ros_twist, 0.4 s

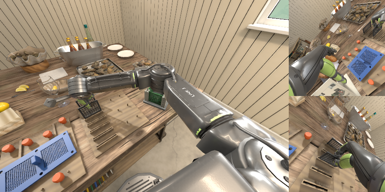R 543 92 115, 2 -2 -100, 98 22 1, 0, tips 15 40 124, 24 53 126, 7 54 125, -10 41 57, -21 41 52. L 354 414 323, 1 -1 -100, -100 0 -1, 96, tips 15 12 123, 21 -106 124, 4 -106 125, -13 -107 122, -28 -104 102. Base. Camera 96 -31 545, 64 -30 -71, -42 -91 0

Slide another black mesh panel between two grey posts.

right_twist: {linear: {x: -0.001, y: -0.009, z: 0.197}, angular: {x: 0.00, y: 0.00, z: -0.02}}
right_gripper: {position: 0.000}
right_thumb: {thumb_x: 0.000, thumb_y: 0.000, thumb_z: 0.000}
right_index: {index_x: 0.000, index_y: 0.000, index_z: 0.000}
right_middle: {middle_x: 0.000, middle_y: 0.000, middle_z: 0.000}
right_ring: {ring_x: 0.001, ring_y: 0.005, ring_z: -0.001}
right_little: {little_x: -0.001, little_y: 0.002, little_z: -0.003}
left_twist: {linear: {x: 0.000, y: 0.000, z: 0.000}, angular: {x: 0.00, y: 0.00, z: 0.00}}
left_gripper: {position: 0.096}
left_thumb: {thumb_x: 0.000, thumb_y: 0.000, thumb_z: 0.000}
left_index: {index_x: 0.000, index_y: 0.000, index_z: 0.000}
left_middle: {middle_x: 0.000, middle_y: 0.000, middle_z: 0.000}
left_ring: {ring_x: 0.000, ring_y: 0.000, ring_z: 0.000}
left_little: {little_x: 0.000, little_y: 0.000, little_z: 0.000}
cmd_vel: {linear: {x: 0.000, y: 0.000}, angular: {z: 0.000}}
